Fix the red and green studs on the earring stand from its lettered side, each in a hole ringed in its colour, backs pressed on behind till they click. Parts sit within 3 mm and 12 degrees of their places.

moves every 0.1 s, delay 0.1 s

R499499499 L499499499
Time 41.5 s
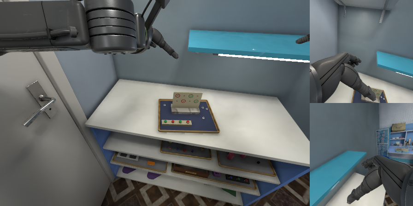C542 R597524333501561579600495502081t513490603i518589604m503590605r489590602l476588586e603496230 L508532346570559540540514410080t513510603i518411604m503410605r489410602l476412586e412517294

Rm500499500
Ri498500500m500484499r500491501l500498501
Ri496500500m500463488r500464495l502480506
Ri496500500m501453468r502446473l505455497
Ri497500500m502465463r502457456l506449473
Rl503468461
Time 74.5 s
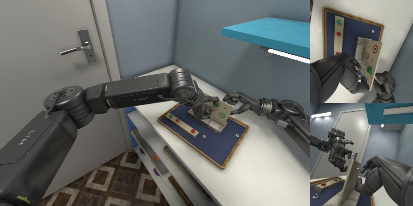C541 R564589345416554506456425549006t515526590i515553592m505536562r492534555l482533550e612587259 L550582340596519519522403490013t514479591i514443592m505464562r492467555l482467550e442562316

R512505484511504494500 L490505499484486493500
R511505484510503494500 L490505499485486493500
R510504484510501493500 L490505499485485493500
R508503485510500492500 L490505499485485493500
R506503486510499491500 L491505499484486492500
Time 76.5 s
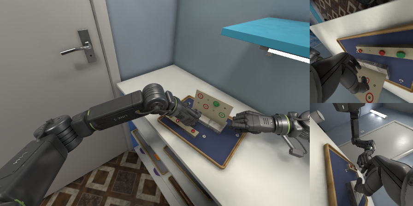C541 R564597325449576542415447493006t515526590i515553591m505536562r492534555l482533550e622578240 L534592343560532573449445566013t514479591i514442591m505464562r492467555l482467550e428583309

R481504497510495490500 L490504501484486493500
R481504498510495490500 L491504501485486493500
R481504500510495489500 L491504501485486493500
R481504501510495489500 L490504501484486492500
R481504502510495490500 L490504501484486492500
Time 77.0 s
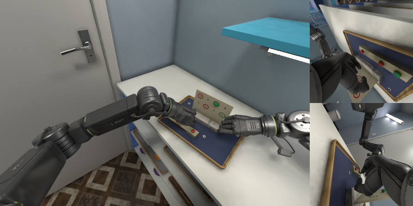C541 R558602324458576549409464478006t515526590i515553591m505536562r492534555l482533550e623581242 L530598343546545576429468563013t514479591i514442591m505464562r492467555l482467550e428590304

R481504503510496490500 L490504502484486492500
R481504504510496490500 L490504502485486493500
R481504504510496490500 L490504502485486493500
R482504504510495491500 L490504501485486493500
R485504503509496492500 L492504501487488494500
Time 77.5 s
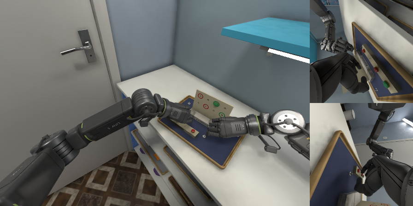C541 R550604327466574558407483467006t515526590i515553591m505536562r492534555l482533550e621583247 L526600344536559572414492550013t514479591i514442591m505464562r492467555l482467550e426595301

R488502502507497494500 L494503501490491495500
R492501501504498496500 L496502500494495497500e498501498
hold
hold
hold
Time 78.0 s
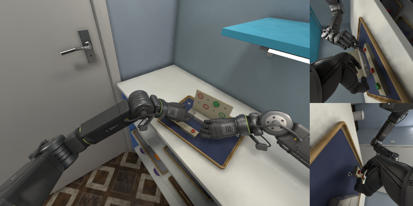C541 R545605328469571564408494462006t515526590i515553591m505536562r492534555l482533550e619585250 L523602345532567567408504539013t514479591i514442591m505464562r492467555l482467550e425597299

R500505499 L499504499
R500510499 L499509499
R500513499 L500512500
R500512499 L500512500
R500510499 L500510499
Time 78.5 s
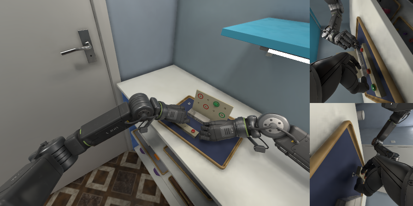C541 R545609328469571564408494462006t515526590i515553591m505536562r492534555l482533550e619586250 L523605345532567567408504539013t514479591i514442591m505464562r492467555l482467550e425599298

R500508499 L499508499
R499507499 L499506499
R499505499 L499505499
hold
hold
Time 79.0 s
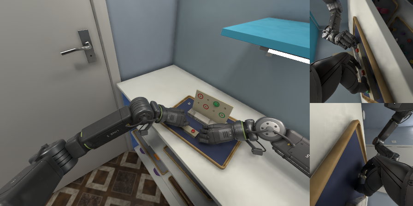C541 R545612328469571564408494462006t515526590i515553591m505536562r492534555l482533550e619587249 L523609345532567567408504539013t514479591i514442591m505464562r492467555l482467550e424600297

hold
Rt500504500i500495500 Lt501495500i501505500
hold
Li501505500
Rt500502500i500495500 Li500505500
Rt500502500i500495500 Li500505500
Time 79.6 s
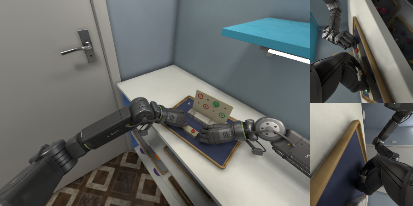C541 R546613328469571564408495462001t514529590i515549592m505536562r492534555l482533550e619587249 L523609345532567567408504539006t514475591i515448591m505464562r492467555l482467550e424600297

Rt501503500i501495500 Lt500498500i500505500
Rt500500499i500499499 Lt500501500i500501500
Rt501503498i501497497m500500498r500500499l500500499 Lt501498498i501502498m500500499r500500499l500500499
Rm500500497r500500498l501500498 Lm500500497r500500497l500500498
Rt501504498i501495498 Lt501497499i501503499
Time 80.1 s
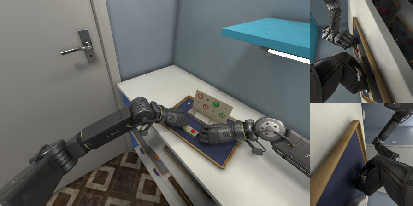C541 R545612328469571564408494462000t514529590i516547592m506536561r492534554l482533549e619587249 L523609345532567567408504539004t514474590i515451591m505464562r492467555l482467549e424600297

Rt501503499i501496499m500500497r500500498l501500498 Lt500498500m500500497l500500498
R499497499r500500498l500500498 L499497499r500499498
R499494500m500500498 L499494499m500499498l500499498
R500491500i500497498l500501499 L499491499
R500489499 L500488499
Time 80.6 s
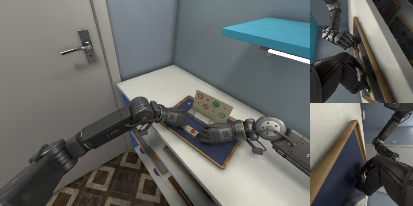C541 R545611328469571564408494462000t515529591i516546592m506536558r492534551l482533547e619587249 L523608345532567567408504539004t514474590i516451592m505463558r492466551l482466546e424600297

R499488498 L500486499
R499488499 L500486499t501497499i500503499
R499489499 L499487500
R499492500 L499490500
hold
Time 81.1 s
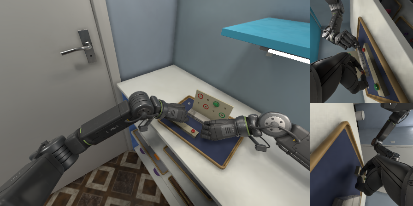C541 R545607328469571564408495462000t515529591i516546592m506536557r492534551l482534546e619585250 L523602345532567567408504539004t515474590i516451592m505463557r492466551l482466546e425598299

hold
R500499499 L499499499
hold
hold
R503499498498501502500 L500499499503503501500
R508498497496502504500 L502499499506506503500
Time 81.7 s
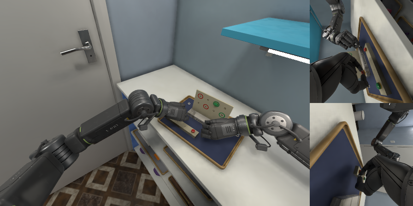C541 R546606328469571564408494462000t515529591i516546592m506536557r492534551l482534546e620585250 L523602345532567567408504539004t515474590i516451592m505463557r492466551l482466546e425598299

R514497495493503507500 L504498498510510504500
R518496494491504508500 L505497498513513506500
R520496494489504509500 L505497498515515506500
R521497495489505510500 L505497498516516507500
R521497495489505510500 L505498498516516506500e499488507
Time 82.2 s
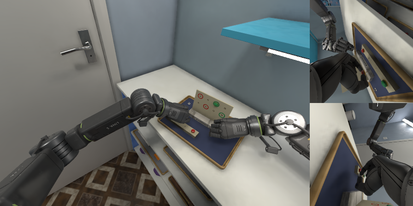C541 R553605326464575556407479469000t515529591i516546592m506536557r492534551l482534546e622583246 L526600345539557572417489554004t515474590i516451592m505463557r492466551l482466546e425595301

R520497496489505510500 L505497498516515506500
R520497497489505510500 L505497499516515506500
R519497499489505510500 L505497499516515507500
R520498500489506510500 L505498499516516507500
R519498502489506510500 L505497498516515507500
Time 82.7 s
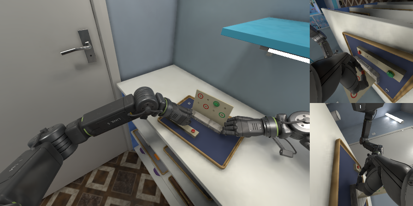C541 R562604325456577546410460481000t515529591i516546592m506536557r492534551l482534546e623581241 L529599344552543574434465567004t515474590i516451592m505463557r492466551l482466546e425590304

R519498504489506510500 L505497498515515506500
R518497506490506511500 L505497499515515506500
R516497508490506511500 L505498499516516506500
R515498510489506510500 L505498499516516506500
R513498511489506510500 L504498499516515506500
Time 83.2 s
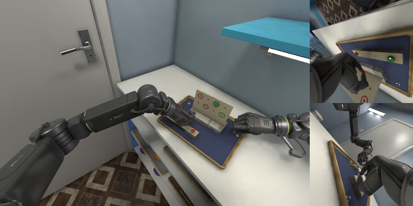C541 R570603327447576537418443498000t515529591i516546592m506536557r492534551l482534546e623581241 L532598344566531569456442569004t515474590i516451592m505463557r492466551l482466546e427586306

R511498512489506509500 L504497500516515506500
R508498513489506509500 L505497500516515506500
R505497514488506509500 L505497500516515506500
R501498515488505509500 L505498500516515506500
R498498515488504509500 L505498499516516506500
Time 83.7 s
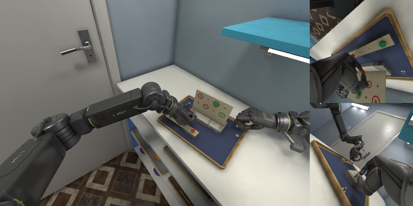C541 R574600333439574529428433517000t515529591i516546592m506536557r492534551l482534546e619582245 L534594345579522557478423560004t515474590i516451592m505463557r492466551l482466546e427580310

R494498515489504508500 L505498499516516506500
R491498515488503507500 L505498500516515506500
R488497516488503507500 L505499500516515506500
R486497516488502506500 L505498500516515506500
R483497516488501506500 L505498500516515506500
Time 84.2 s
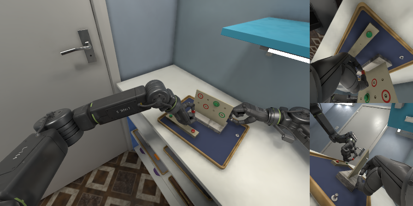C541 R570599340431570519438429534000t515529591i516546592m506536557r492534551l482534546e616585252 L537594344589518541499409541004t515474590i516451592m505463557r492466551l482466546e430577311

R482497515487501505500 L505499501516515506500
R481497516487500505500 L505499501516515506500
R481496516487499504500 L505499501516516506500
R482496516487498503500 L506500500516516506500
R483495516487498502500 L506500500516515506500
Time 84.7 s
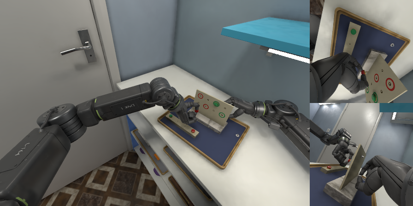C541 R562598348425566504443433548000t515529591i516546592m506536557r492534551l482534546e611586262 L540594344596518523515402515004t515474590i516451592m505463557r492466551l482466546e433574313

R484495515487497501500t499503498 L506500501516515506500
R484494515486497501500 L506500502516515506500t499497499i500504498
R485494514486496500500 L506500502516516506500
R486494513487495500500 L507500503515515505500
R487494510488495500500 L508500504513513505500
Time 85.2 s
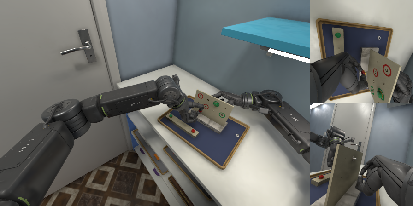C541 R556596354424564486442443558000t514529590i516546592m506536557r492534551l482534546e604584274 L544594345597524505524404485004t514474591i515452592m505463557r492466551l482466546e437571314

R489495506491495499500 L508500504510510504500
R493496502495497499500 L505500503
hold
L500499499501500500500
L499499499
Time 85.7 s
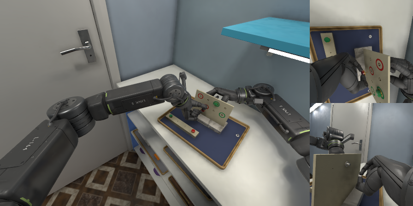C541 R553594356426562475438450561000t513529590i516546592m506536557r492534551l482534546e599581281 L546595346596528496526408472004t514474591i515452592m505463557r492466551l482466546e441569314

hold
hold
hold
R498499497498503502500 L500498501
R498499496496506504500 L500498502500499500500
R498499496496506504500 L501498502
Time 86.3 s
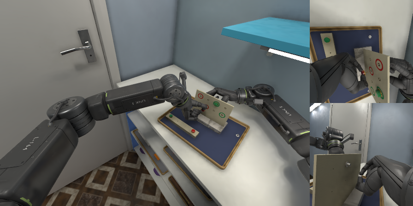C541 R552595356424561476440450562000t513529590i516546592m506536557r492534551l482534546e599581280 L546595346596528497526408472004t514474591i515452592m505463557r492466551l482466546e441569315

R498499497 L501498502500499500500
R497499498 L502499502
R497500498 L502499502
R497500497 L502499503
L503499503
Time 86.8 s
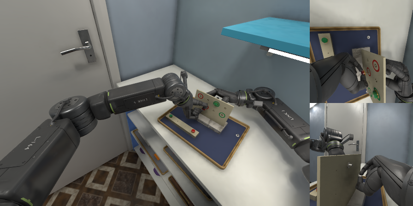C541 R552595355422558477444450566000t513529590i516546592m506536557r492534551l482534546e601583278 L548594348596528498527408472004t514474591i515452592m505463557r492466551l482466546e442568315

R497499497 L503499503
R497499497t501503499 L503499503
R496499496 L502499503
R496499496
R497499496 L501499500
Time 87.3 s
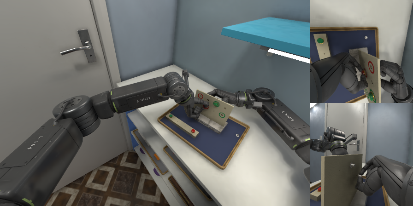C541 R551595354422558477444450566000t514529590i516546592m506536557r492534551l482534546e602583277 L549594350596528498527408472004t514474591i515452592m505463557r492466551l482466546e444568315

R497499497
R497499497
hold
hold
hold
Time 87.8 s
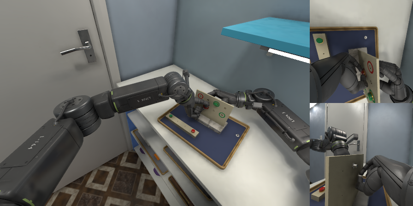C541 R550595353422558477444450566000t514529590i516546592m506536557r492534551l482534546e603583276 L549594350596528498527408472004t514474591i515452592m505463557r492466551l482466546e445568315

hold
Rt501502499 Lt501498500i501502499
Rt500501500i500499500 Lt500499500i500501500
Rt500499500i500501500 Lt500501500i500499500
R499499499t500498500i500502500 L499499499t500501500
R501499501t500497500i500503500 L497499497t500502500i500498500
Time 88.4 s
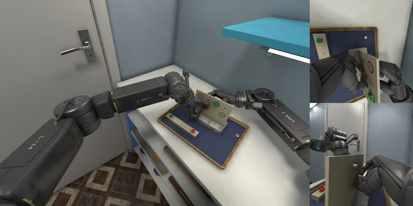C541 R550594353422558477444450566000t514529590i515546592m506536557r492534551l482534546e603583276 L549594350596528498527408472005t514475591i515451592m505463557r492466551l482466546e445568315

R503500502t500495500i499506500m500500502r500500501l500500501 L495498495t500503500i500497500
R505501501t500498500m500500503r500500502l500499502 L495495493t500505500i499493500m500500501r500500501l500500501
R506502498t501499500m500500504r500499502l500499502 L497492493i499493500m500500503r500500502
R507503496t501501500r500500502l500499502 L500490494t500501500m500501504l500500501
R506503494m500500502 L502490495r500500502l500500501
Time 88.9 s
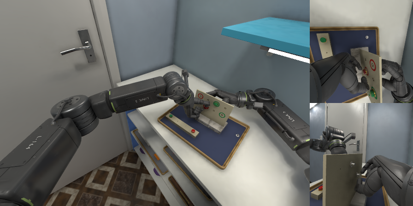C541 R552595354422558477444450566007t514525590i515553592m506536560r492534553l482533548e602583276 L548593348596528498527408472013t514480591i515444592m505463558r492466552l482466547e443568315

R502502494r500500502l500500502 L502492497m500500502l500500501
R499501495 L502495499r500500502l500500501
R497500496 L502498501l500500501
R496500497 L502499502
R495500496 L503499502l501501502
